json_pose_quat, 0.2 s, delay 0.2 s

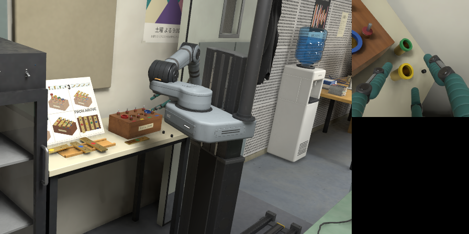R -125 -602 106, 34 -72 -60, 25 -55 80, 70. Base. Camera 944 1162 690, -54 -79 -30, -84 53 12
{"arm": {"position": [-0.125, -0.602, 0.106], "rotation": [0.435, 0.874, 0.193, 0.099], "gripper": 0.070}, "base": [0.000, 0.000, 0.000]}

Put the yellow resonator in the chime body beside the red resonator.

{"arm": {"position": [-0.124, -0.603, 0.098], "rotation": [0.438, 0.873, 0.193, 0.095]}}
